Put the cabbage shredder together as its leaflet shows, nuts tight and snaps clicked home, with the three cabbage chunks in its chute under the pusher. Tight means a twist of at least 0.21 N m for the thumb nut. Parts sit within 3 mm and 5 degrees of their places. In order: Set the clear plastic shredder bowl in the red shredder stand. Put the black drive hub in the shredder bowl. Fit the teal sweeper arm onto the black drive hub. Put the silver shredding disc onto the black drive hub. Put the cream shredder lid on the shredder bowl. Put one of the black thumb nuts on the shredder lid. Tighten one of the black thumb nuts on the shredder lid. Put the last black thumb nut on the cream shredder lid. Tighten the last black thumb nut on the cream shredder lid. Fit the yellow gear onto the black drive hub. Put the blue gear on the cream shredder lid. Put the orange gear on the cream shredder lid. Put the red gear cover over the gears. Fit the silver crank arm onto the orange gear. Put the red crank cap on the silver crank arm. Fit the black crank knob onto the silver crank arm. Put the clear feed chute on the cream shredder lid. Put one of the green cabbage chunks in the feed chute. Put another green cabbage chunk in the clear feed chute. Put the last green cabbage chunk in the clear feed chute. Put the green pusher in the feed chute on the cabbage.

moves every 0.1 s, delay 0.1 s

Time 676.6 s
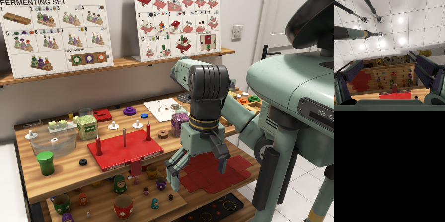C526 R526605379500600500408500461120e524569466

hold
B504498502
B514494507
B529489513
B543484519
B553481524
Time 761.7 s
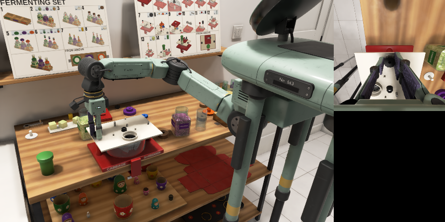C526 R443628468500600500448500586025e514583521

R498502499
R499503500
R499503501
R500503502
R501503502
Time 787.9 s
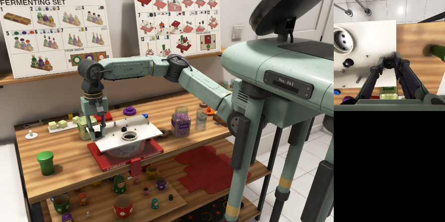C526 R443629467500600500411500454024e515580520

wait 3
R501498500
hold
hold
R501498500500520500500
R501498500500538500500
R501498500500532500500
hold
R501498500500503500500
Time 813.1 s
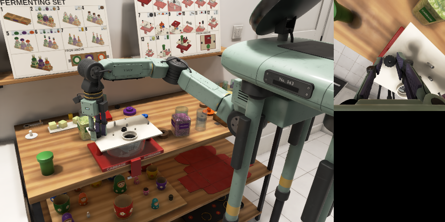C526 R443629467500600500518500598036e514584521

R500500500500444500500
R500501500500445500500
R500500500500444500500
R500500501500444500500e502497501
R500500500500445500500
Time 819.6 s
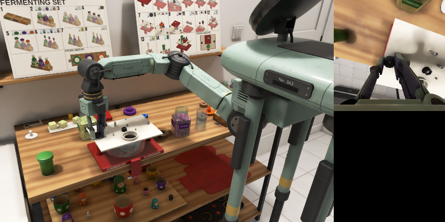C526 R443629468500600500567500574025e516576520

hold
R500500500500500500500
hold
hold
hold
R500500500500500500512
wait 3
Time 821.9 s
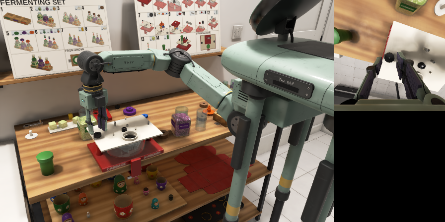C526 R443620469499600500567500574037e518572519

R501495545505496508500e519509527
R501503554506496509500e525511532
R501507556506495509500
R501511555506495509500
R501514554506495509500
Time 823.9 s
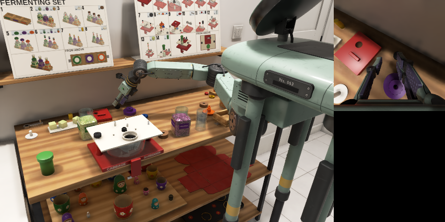C526 R445643575448581528547500588037e567599554

R500500508
hold
hold
hold
hold
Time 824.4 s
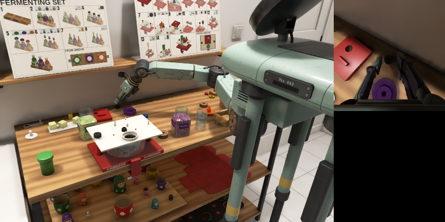C526 R445643579447580528547500588037e568599554

R500501500
hold
R500501500
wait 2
R497508499500500500507
R495516498
R493519500
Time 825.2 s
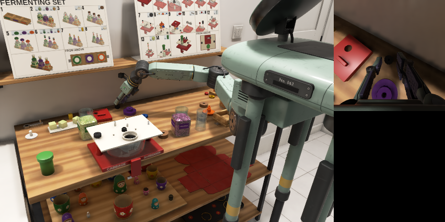C526 R444645578447580528547500588040e567600554

R494515503
R496509502
hold
hold
R499500500501500501460
R499499500500500501460
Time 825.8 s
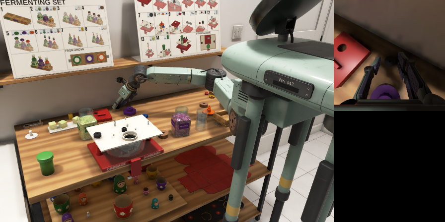C526 R442650579447580529547500588044e565603554

R500498500500500500460
R500499500500500500462
hold
R500500500
hold
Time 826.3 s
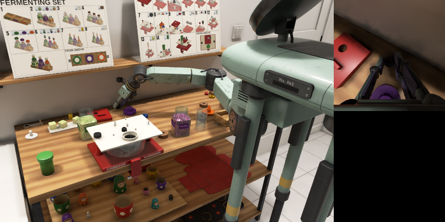C526 R442650579447580529547500588025e565603554

hold
hold
hold
R503489498
R507479493500499499500
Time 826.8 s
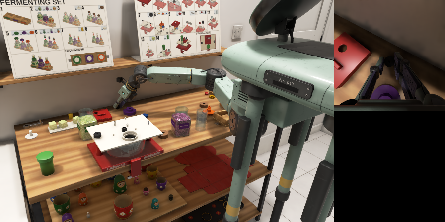C526 R442650579447580529547500588025e565603554

R509478479502494498500
R510486465503489497500
R511489457503485496500
R514487454502482496500
R518485455501481495500
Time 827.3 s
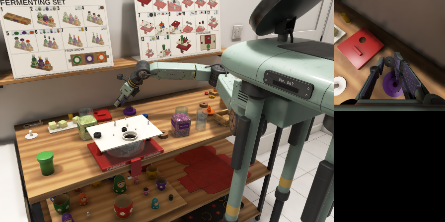C526 R447640564446581523532494595025e571596554

R522483456500481495500
R525482458499481495500
R527482460498480495500
R528482461497480496500
R528482461497480497500
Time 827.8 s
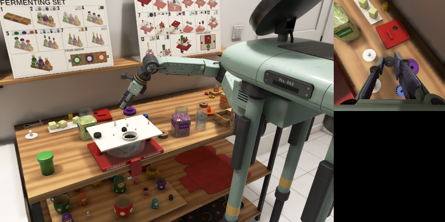C526 R457633544447584507502493600025e578592554

R526482462497480498500e511505501
R526482462497480498500e511509502
R526484464496480499500e509508501
R526485464496480500500e508509501
R525486463496481501500e508513502
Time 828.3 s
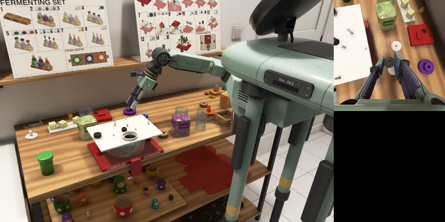C526 R472623522451586484465498593025e587595554

R526488462496480502500
R526492463496480502500
R526495464496480503500
R524503467496483504500
R522509471496485504500
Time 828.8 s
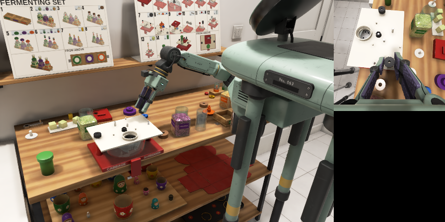C526 R483618505456583465438500578025e589602555

R514508483497490502500
hold
hold
R500500500500500500500
hold
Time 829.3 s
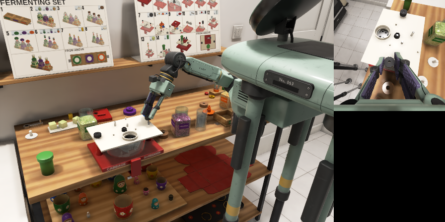C526 R489621497459580456427500568025e591609555

R500502500
R500504500500501500500
R501505500
R501505500
R500504500
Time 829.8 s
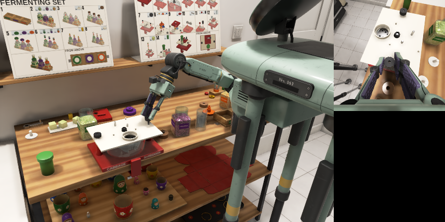C526 R490622497458580456428500569025e592610555

R500504500
R500504500
R500505500
R500506500
R500505500
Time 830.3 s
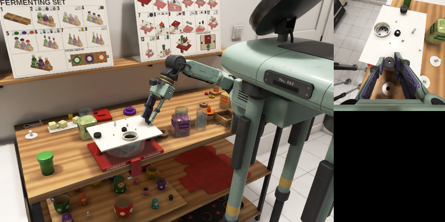C526 R490624497458580456428500569025e593611555

R501503499
hold
R500500500500500500500
hold
hold
R500500499
hold
hold
hold
R500501499
hold
hold
R500500500
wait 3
R500500500500500500513
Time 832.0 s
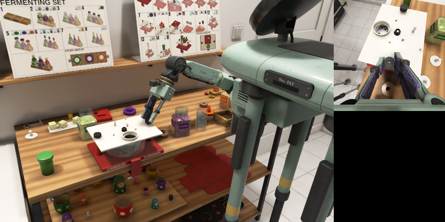C526 R490625497458580457428499569025e593611555

hold
hold
hold
hold
hold
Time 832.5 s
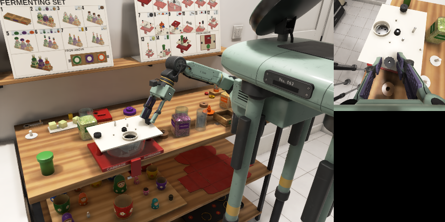C526 R490625497458580457428499569038e593611555

R500500499502500498500
R500501499507500493500
R499502498511500490500
R499502498513500488500
R499501498513500488500
R499501499514500487500
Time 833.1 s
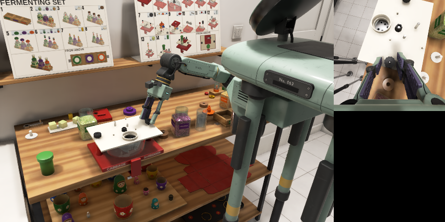C526 R489626497471591470428500569038e583595554

R499502499514500488500
R499502499513500488500
R499502499514500488500
R499502499514500488500
R499501499512492490500
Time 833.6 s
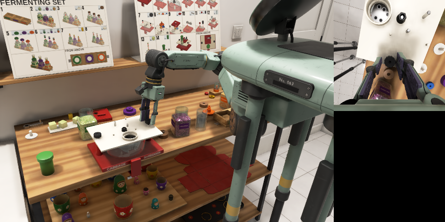C526 R489627496490599490428500569038e570581550

R500500499507474495500
R500500500503458499500
R500500500500450500500
R500500500500449500500
R500501500500449500500e496512503
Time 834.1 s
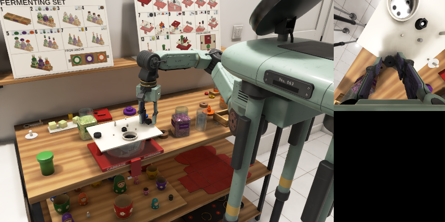C526 R489627496500600500403500525038e561581549

R500501500500448500500e498505501
R500500500500449500500e500498499
R500500500500450500500e500498499
R500500500500449500500e499502500
R500500500500449500500e500499500
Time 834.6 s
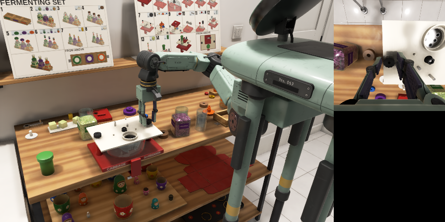C526 R489627496500600500420500440038e560584549

R500500500500449500500
R500500500501448500500e500499500
R500500500500449500500e500501500
R500500501500457500500
R500500500500475500500
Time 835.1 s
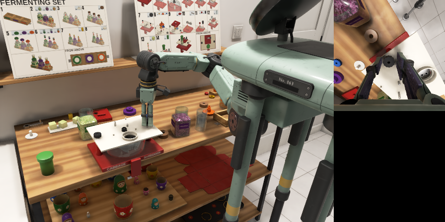C526 R489627496500600500499500400038e559585549

hold
hold
R500500500500522500462
R500500500500543500500
R500500500500554500500
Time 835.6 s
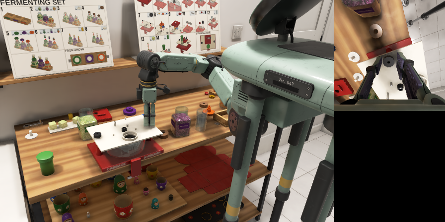C526 R489627496500600500501500400036e560584549

R500499500500555500500
R500500499499556500500
R500500499500555500500e505489497
R500500499500556500500e500500500
R500500499500554500500e500501501
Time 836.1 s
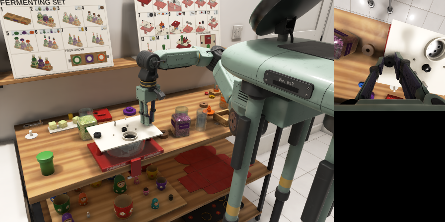C526 R489627496500600501417501444026e562576547

R500500499500554501500e500501501
R500500499500554501500e502498500
R500500499500555500500e500500500
R500500499500556500500e502498500
R501500499500556501500e500504502
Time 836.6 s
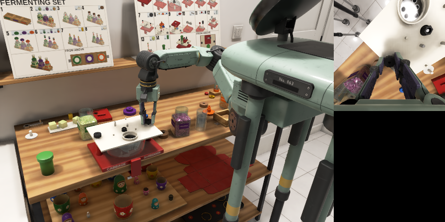C526 R489627496500600501404500527025e562576547

R501500499500556501500e502499500
R501500499500555500500e500502501
R501500499500556500500e500500500
R501500499500555500500e499503501
R501500499500556500500e500498499
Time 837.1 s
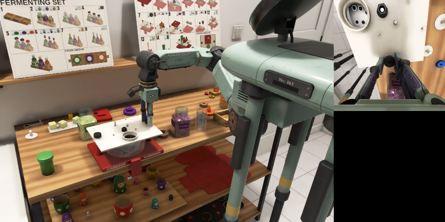C526 R489627496500600501478499598025e562576547

R501500499499555500500e501500500
R501500499499554500500e500503501
R501500499500555500500e500501501
R501500499500555500500e500501501
R501500499500555500500e501498500
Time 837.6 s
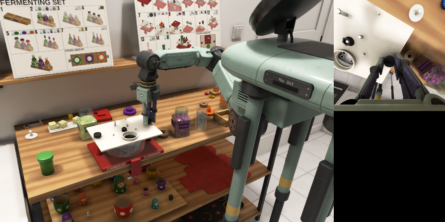C526 R489627496500600501569500572025e562576547

R501500499499555500500e501500500
R501500499499555500500e502499500
R501500499499554500500e501504502
R501500498500554500500e502498500
R501500498500551500500
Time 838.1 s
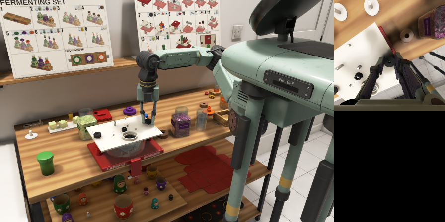C526 R489627496500600500598500482025e563575547

R501500498500533500500
hold
hold
hold
R500500500500500500500
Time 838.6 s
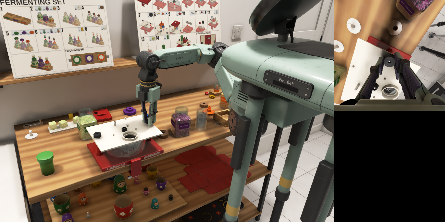C526 R489627496500600500584500446025e564572545

hold
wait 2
R500499499500477500510
R501500498500454500500
R501500498499443500500e491528510
R501501499500441500500
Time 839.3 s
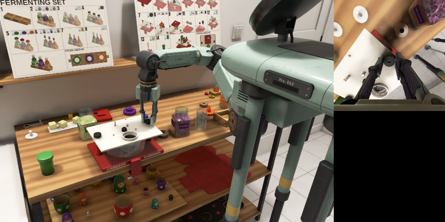C526 R489627496500600500600500493036e562578548

R500500501500442500500
R500500500500443500500e495511502
R500500500500443500500e497507501
R500500500500443500500e501499500
R500500500500443500500
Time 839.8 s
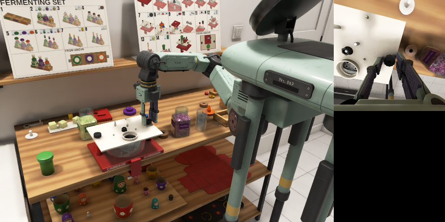C526 R489627496500600500566500575035e559584549

R500500500500442500500e501498500
R500500500500442500500e499501500
R500500501500442500500e502495499
R500500500500443500500
R500500500500443500500e500498499
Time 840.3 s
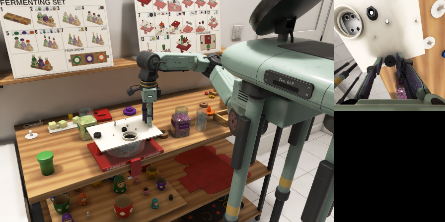C526 R489627496500600500470500595035e559585549

R500500499500443500500e499502500
R500500500500444500500e501496499
R500500500500442500500e500500500
R500500501500442500500e502496499
R500500500500442500500e500501500
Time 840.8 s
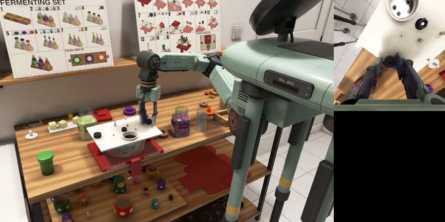C526 R489627496500600500403500524035e559584549

R500500500500443500500e501498500
R500500500500443500500e499501500
R500500500500443500500e500499500
R500500500500442500500e498502500
R500500500500443500500e500500500
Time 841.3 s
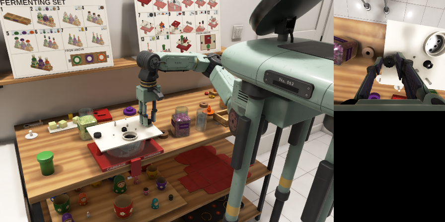C526 R489627496500600500429500429035e559585549

R500500500500444500500e499502500
R500500500500444500500e500498499
R500500500500442500500
R500500500500446500500
R500500500500465500500
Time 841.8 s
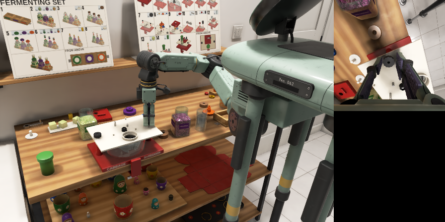C526 R489627496500600500530500405035e558588550

R500501500501486500500
R500500500
R500500500500500500500
hold
R500500500500504500464
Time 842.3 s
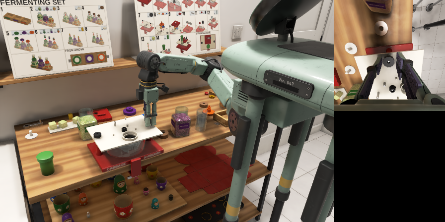C526 R489627496500600500542500409035e557590550

R500500500500523500500e505487498
R500500500500544500500
R500500500500554500500
R501500498500557500500
R500500498500557500500
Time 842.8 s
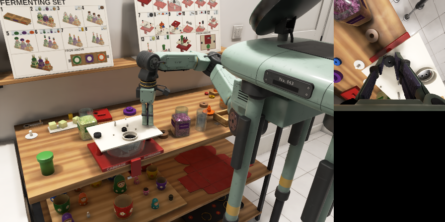C526 R489627496500600501483501402026e560583549

R500500498499557500500e507483495
R500500499499557500500e504491497
R500500499500555500500e500502501
R500500499500543501500e499504501
R500500499500528501500
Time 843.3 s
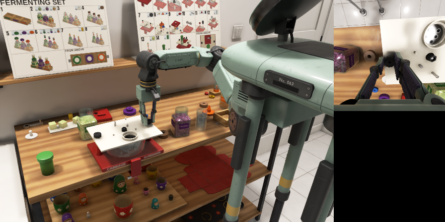C526 R489627496500600500406500466025e562577547

R500500499500521500500
R500500499500519500500
R500500499500519501500e501501501
R500500499500521501500e498508503
R500500499500534500500e499503501
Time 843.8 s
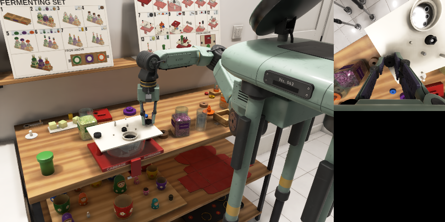C526 R489627496500600500400500502025e563576547

R500500499500547501500e500501500
R500500499500556501500e500503501
R500500499500558501500e500500500
R500500499500557501500e501498500
R500500499500555500500e501498500
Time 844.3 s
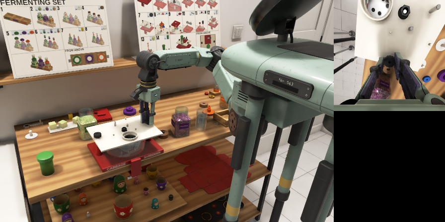C526 R489628496500600500434500575025e562576547

R500500499500542500500
R501500499500528500500e500501500
R501500499500521500500e498508503
R501500499500519500500
R501500499500518500500
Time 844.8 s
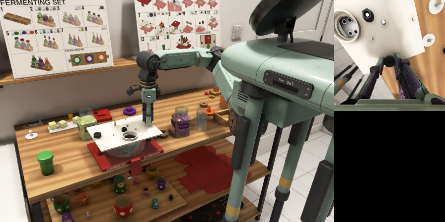C526 R489628496500600500490500600025e563577547

R501500499500521500500e501497499
R501500499500534500500e498504501
R501500499500548500500e499501500
R501500499500555500500e500500500
R501500499500557500500e499501500
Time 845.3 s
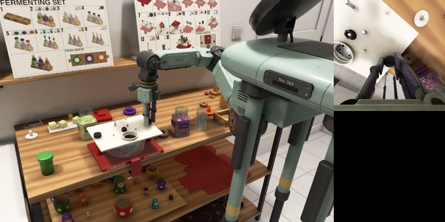C526 R489628496500600500548500588025e563576547

R501500499500558500500e500500500
R501500499499558500500e499503501
R501500499499558500500e501498499
R501500499499558500500e500501500
R501500499500558500500e502495498
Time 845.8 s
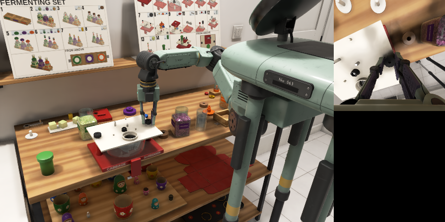C526 R489628496500600501600500495025e563576547

R501500499500554500500
R501500498499535500500
hold
R501500498500502500500
hold
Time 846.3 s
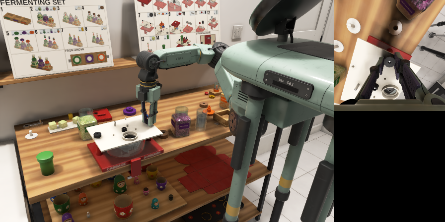C526 R489628496500600501584500446025e564571545

hold
R500500500500500500500
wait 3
R501500499500476500511
R501500498500454500500
R501501498499444500500e491528510
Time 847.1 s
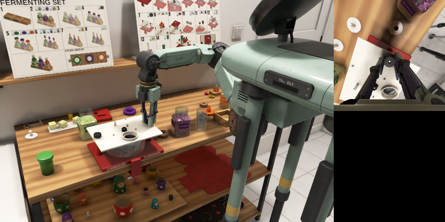C526 R489628496500600501593500465028e563575547

R500501500500443500500
R500501501500442500500
R500500500500442500500e493515503
R500500499500444500500e496508501
R500500500500443500500e499501500
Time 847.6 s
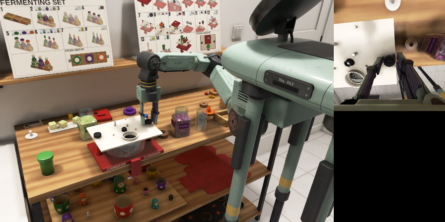C526 R489628496500600500579500561036e559585550

R500500500500443500500e499501500
R500500500500442500500e502495499
R500500500500443500500e500500500
R500500500500443500500e501497499
R500500500500443500500
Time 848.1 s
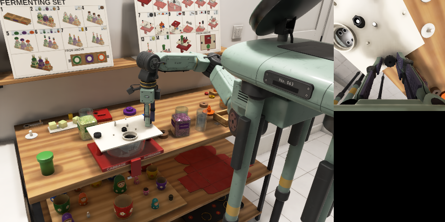C526 R489628496500600500499500600036e559585549

R500500500500443500500e501499500
R500500500500443500500e499501500
R500500501501443500500e502495499
R500500500500442500500e499503501
R500500500500442500500e501498500
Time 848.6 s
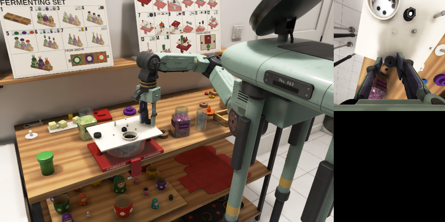C526 R489628496500600500415500553036e559585549

R500500500500443500500e499504501
R500500500500443500500e501498499
R500500500500442500500e499503500
R500500500500442500500e501496499
R500500500500443500500e498502500
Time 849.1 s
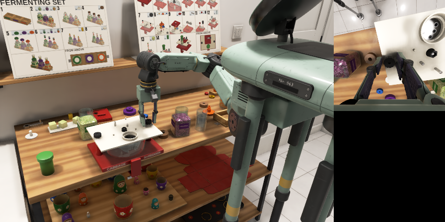C526 R489628496500600500411500455036e559585549

R500500500500444500500e501498500
R500500500500443500500e498503500
R500500500500442500500e500497499
R500500500500442500500e498503500
R500500500501447500500
